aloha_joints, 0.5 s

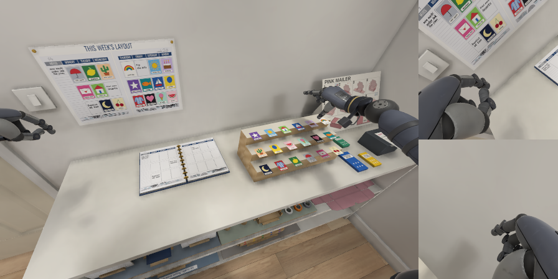R joints 47 71 -39 70 -56 27 115, 669 -540 252, 66 1 -75, 70 36 62, 72, tips 15 -12 123, 15 105 124, 6 43 75, -10 40 66, -21 39 60. L joints 47 63 -9 116 67 -103 28, 482 375 321, 0 0 -100, -100 0 0, 0, tips 33 -78 95, 29 -110 121, 6 -41 64, -10 -37 59, -22 -38 54. Torso joints 667. Base. Head -9 42. Camera 133 -13 605, 73 -11 -67, -15 -99 0
[0.829, 1.101, -0.163, 2.030, 1.166, -1.803, 0.493, 0.00, 0.033, -0.078, 0.095, 0.029, -0.110, 0.121, 0.006, -0.041, 0.064, -0.010, -0.037, 0.059, -0.022, -0.038, 0.054, 0.818, 1.243, -0.681, 1.228, -0.972, 0.465, 2.006, 0.75, 0.015, -0.012, 0.123, 0.015, 0.105, 0.124, 0.006, 0.043, 0.075, -0.010, 0.040, 0.066, -0.021, 0.039, 0.060, 0.667, 0.000, 0.000, 0.000, -0.155, 0.734]

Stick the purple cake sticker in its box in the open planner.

[0.826, 1.101, -0.163, 2.030, 1.166, -1.802, 0.493, 0.00, 0.032, -0.078, 0.095, 0.029, -0.110, 0.121, 0.006, -0.041, 0.064, -0.010, -0.037, 0.059, -0.022, -0.038, 0.055, 0.780, 1.274, -0.657, 1.209, -0.935, 0.407, 2.218, 0.75, 0.015, -0.012, 0.123, 0.015, 0.106, 0.124, 0.006, 0.044, 0.075, -0.010, 0.040, 0.066, -0.021, 0.039, 0.060, 0.668, 0.000, 0.000, 0.000, -0.154, 0.735]
